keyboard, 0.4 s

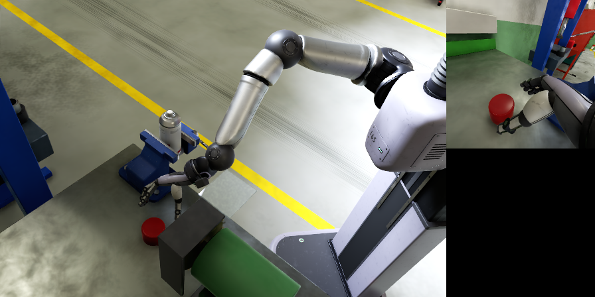R -82 783 487, -25 77 -59, -92 0 38, 81, tips 13 -8 104, 18 88 105, 3 89 105, -10 88 102. Camera 1652, 7 74 67, 100 -9 0

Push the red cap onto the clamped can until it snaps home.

> a9 f28 s22 x5 thumb 0 1 0 index 0 -1 0 middle 0 -2 0 ring 0 -1 0
